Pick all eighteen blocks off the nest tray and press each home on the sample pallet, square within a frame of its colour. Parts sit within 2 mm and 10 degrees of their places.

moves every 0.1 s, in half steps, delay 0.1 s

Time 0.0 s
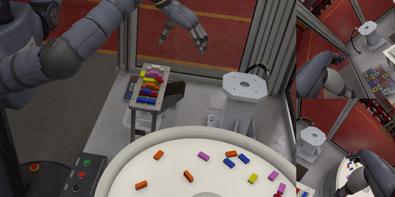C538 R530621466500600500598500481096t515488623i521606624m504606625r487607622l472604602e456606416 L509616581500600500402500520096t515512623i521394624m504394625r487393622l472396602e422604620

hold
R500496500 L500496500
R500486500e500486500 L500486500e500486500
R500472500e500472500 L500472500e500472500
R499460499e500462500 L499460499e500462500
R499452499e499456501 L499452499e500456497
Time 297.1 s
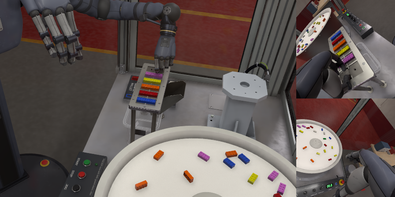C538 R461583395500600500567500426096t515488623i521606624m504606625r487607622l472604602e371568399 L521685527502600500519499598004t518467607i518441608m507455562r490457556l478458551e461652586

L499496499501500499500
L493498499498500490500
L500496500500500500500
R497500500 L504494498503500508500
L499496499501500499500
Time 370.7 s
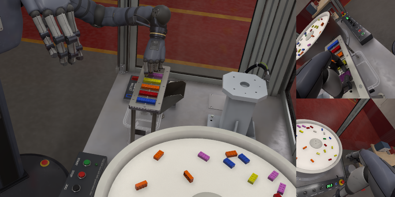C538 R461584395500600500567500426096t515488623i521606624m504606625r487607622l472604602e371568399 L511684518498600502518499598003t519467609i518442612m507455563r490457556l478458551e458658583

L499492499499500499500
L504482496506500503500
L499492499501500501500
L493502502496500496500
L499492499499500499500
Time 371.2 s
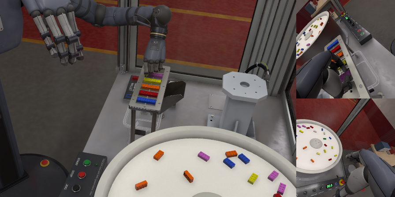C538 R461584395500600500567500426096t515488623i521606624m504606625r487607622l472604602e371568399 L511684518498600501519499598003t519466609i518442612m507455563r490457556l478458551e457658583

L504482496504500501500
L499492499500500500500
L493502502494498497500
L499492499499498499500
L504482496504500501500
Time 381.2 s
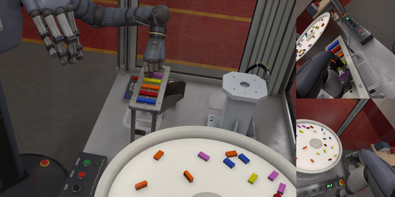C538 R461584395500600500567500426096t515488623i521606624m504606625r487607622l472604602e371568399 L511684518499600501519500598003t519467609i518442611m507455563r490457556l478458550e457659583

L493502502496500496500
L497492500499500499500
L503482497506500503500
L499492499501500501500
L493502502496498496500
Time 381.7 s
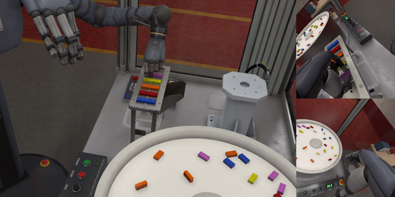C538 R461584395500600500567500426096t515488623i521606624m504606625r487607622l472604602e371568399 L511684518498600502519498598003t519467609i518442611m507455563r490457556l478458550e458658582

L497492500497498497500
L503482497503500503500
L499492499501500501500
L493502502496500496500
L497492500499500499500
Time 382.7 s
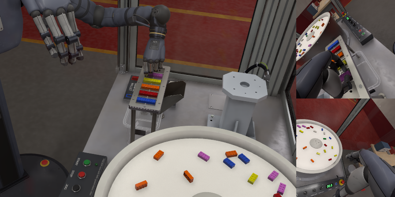C538 R461584395500600500567500426096t515488623i521606624m504606625r487607622l472604602e371568399 L511684518500600500518500598003t519467608i518442611m507455563r490457556l478458550e456659583

L503486497501500501500
L500492500
hold
hold
L500492500499500499500
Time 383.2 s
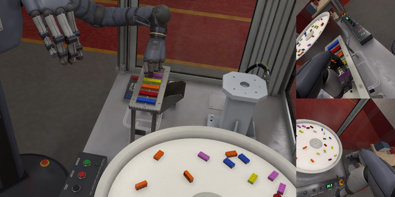C538 R461584395500600500567500426096t515488623i521606624m504606625r487607622l472604602e371568399 L511684518499600501518499598003t519467609i518442611m507455563r490457556l478458550e457659583

hold
hold
L494500500499500499500
L493504502497500497500
L499492499501500501500
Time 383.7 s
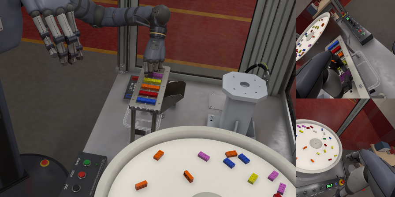C538 R461584395500600500567500426096t515488623i521606624m504606625r487607622l472604602e371568399 L511684518500600500518500598003t519467608i518442611m507455563r490457556l478458550e457659583

L504482496504500504500
L499492499501500501500
L493502502496498496500
L497492500499498499500
L503482497506500503500
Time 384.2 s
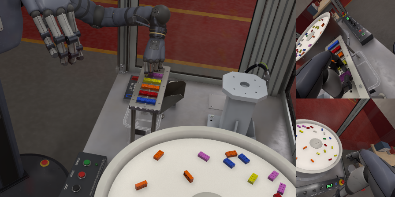C538 R461584395500600500567500426096t515488623i521606624m504606625r487607622l472604602e371568399 L511684518500600499518501598003t519467608i518442611m507455563r490457556l478458550e456659583

L499492499500500500500
L493502502494500495500
L497492500499500499500
L504482496504500504500
L499492499501500501500
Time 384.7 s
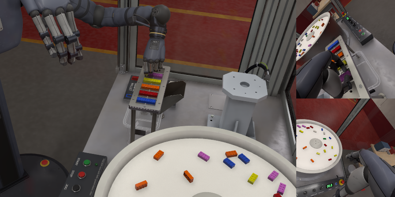C538 R461584395500600500567500426096t515488623i521606624m504606625r487607622l472604602e371568399 L511684518499600501518500598003t519467609i518442611m507455563r490457556l478458550e457659583

L493502502496500496500
L497492500500500497500
L503484497506500503500
L499492499500500500500
L493502502494500495500
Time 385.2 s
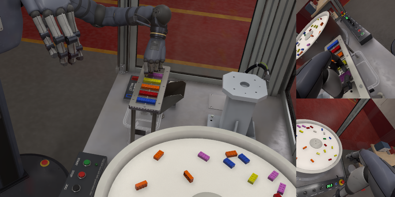C538 R461584395500600500567500426096t515488623i521606624m504606625r487607622l472604602e371568399 L511684518498600502519498598003t519467609i518442611m507455563r490457556l478458550e458658583

L497494500499500499500
L503484497504500504500
L499492499501500501500
L493502502496500496500
L497492500499500499500
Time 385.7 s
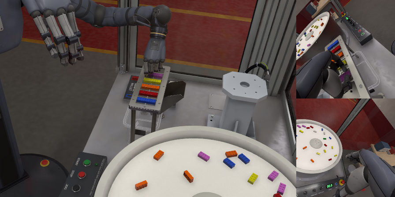C538 R461584395500600500567500426096t515488623i521606624m504606625r487607622l472604602e371568399 L511684518499600500519500598003t519467609i518442611m507455563r490457556l478458550e457659583

L503484497504500504500
L499492499501500501500
L493502502496498496500
L497494500499498499500
L503484497504500504500
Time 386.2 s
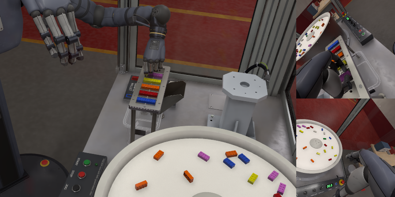C538 R461584395500600500567500426096t515488623i521606624m504606625r487607622l472604602e371568399 L511684518500600499518501598003t519467608i518442611m507455563r490457556l478458550e456659583

L499494499500500500500
L493502502495500493500
L497494500500500497500
L504484496504500504500
L499494499501500501500
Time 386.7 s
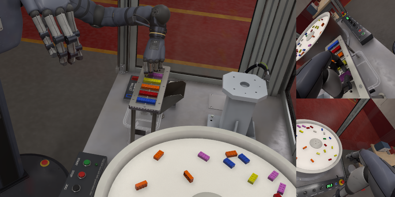C538 R461584395500600500567500426096t515488623i521606624m504606625r487607622l472604602e371568399 L511684518499600501518499598003t519467609i518442611m507455563r490457556l478458550e457659583

L493502502496500496500
L497494500499500499500
L503484497504500504500
L499494499500500500500
L493502502494500495500
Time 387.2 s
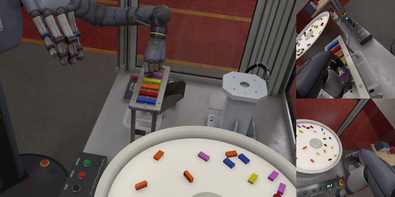C538 R461584395500600500567500426096t515488623i521606624m504606625r487607622l472604602e371568399 L511684518498600502519499598003t519467609i518442611m507455563r490457556l478458550e458658583

L497494500499500499500
L504484496504500504500
L499494499501500501500
L493502502496498496500
L497494500500500497500
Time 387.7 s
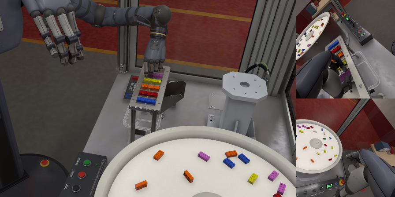C538 R461584395500600500567500426096t515488623i521606624m504606625r487607622l472604602e371568399 L511684518499600500518500598003t519467608i518442611m507455563r490457556l478458550e457658583

L503484497506500503500
L499494499501500501500
L493502502494500495500
L497494500499500499500
L503484497504500504500
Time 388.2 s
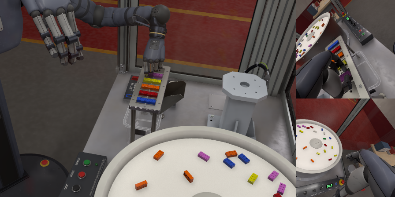C538 R461584395500600500567500426096t515488623i521606624m504606625r487607622l472604602e371568399 L511684518500600499518501598003t519467608i518442611m507455563r490457556l478458550e456659583

L499494499501500501500
L493502502494500495500
L497494500499500499500
L503484497504500504500
L499494499501500501500
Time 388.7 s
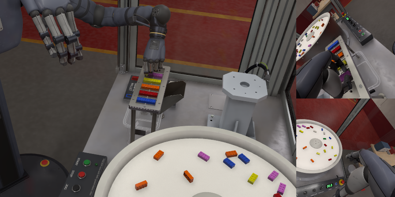C538 R461584395500600500567500426096t515488623i521606624m504606625r487607622l472604602e371568399 L511684518498600501519500598003t519467609i518442611m507455563r490457556l478458550e457659583

L493502502497498495500
L497494500500498497500
L503484497504500504500
L499494499500500500500
L493502502494500495500
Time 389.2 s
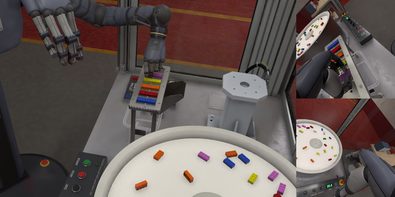C538 R461584395500600500567500426096t515488623i521606624m504606625r487607622l472604602e371568399 L511684518498600502518499598003t519467609i518442611m507455563r490457556l478458550e458658583

L497494500499500499500
L504484496506500505500
L499494499501500501500
L493502502494500495500
L497494500499500499500
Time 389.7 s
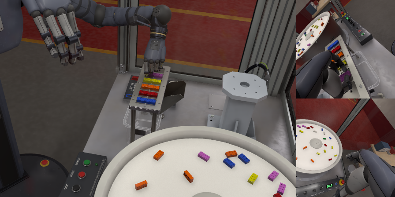C538 R461584395500600500567500426096t515488623i521606624m504606625r487607622l472604602e371568399 L511684518499600500518500598003t519467608i518442611m507455563r490457556l478458550e458658583

L503484497504500504500
L499494499501500501500
L493504502495500493500
L497494500500500497500
L503484497504500504500
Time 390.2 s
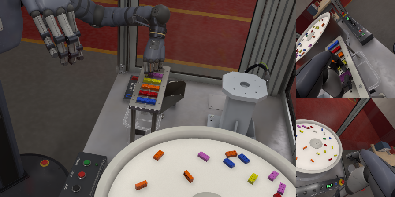C538 R461583395500600500567500426096t515488623i521606624m504606625r487607622l472604602e371568399 L511684518501600499518501598003t519467608i518442611m507455563r490457556l478458550e456659583

L499494499500500503500
L493502502494500495500
L497494500500500497500
L503484497504500504500
L499494499501500501500
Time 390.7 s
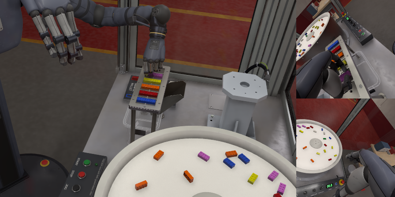C538 R461584395500600500567500426096t515488623i521606624m504606625r487607622l472604602e371568399 L511684518499600501519499598003t519467608i518442611m507455563r490457556l478458550e457659583

L493502502496500496500
L497494500499500499500
L504484496504500504500
L503486497
L500492500498498496500
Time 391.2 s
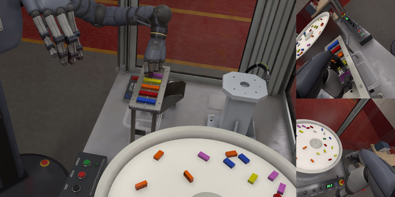C538 R461584395500600500567500426096t515488623i521606624m504606625r487607622l472604602e371568399 L511684518497600502519499598003t519467609i518442611m507455563r490457556l478458550e458658583

hold
hold
hold
hold
L494500500497500497500
L492504500
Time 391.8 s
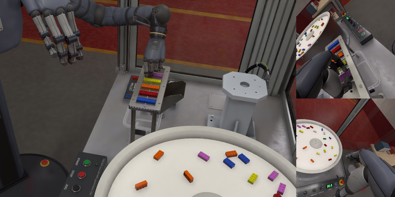C538 R461584395500600500567500426096t515488623i521606624m504606625r487607622l472604602e371568399 L511684518499600501518499598003t519467609i518442611m507455563r490457556l478458550e457658583

L499494499501500501500
L504484496505500507500
L499494499501500501500
L493502502495500493500
L499494499499500499500
